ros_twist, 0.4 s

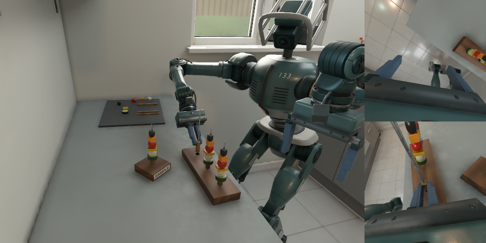R 487 -21 75, 23 73 -64, 95 -30 0, 11. L 512 381 232, 0 0 -100, 0 -100 0, 110. Base. Camera 989 547 508, -55 -72 -42, -80 59 3

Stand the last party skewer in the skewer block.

right_twist: {linear: {x: 0.000, y: 0.002, z: -0.057}, angular: {x: 0.00, y: 0.00, z: 0.00}}
right_gripper: {position: 0.000}
left_twist: {linear: {x: 0.000, y: 0.000, z: 0.000}, angular: {x: 0.00, y: 0.00, z: 0.00}}
left_gripper: {position: 0.110}
cmd_vel: {linear: {x: 0.000, y: 0.000}, angular: {z: 0.000}}
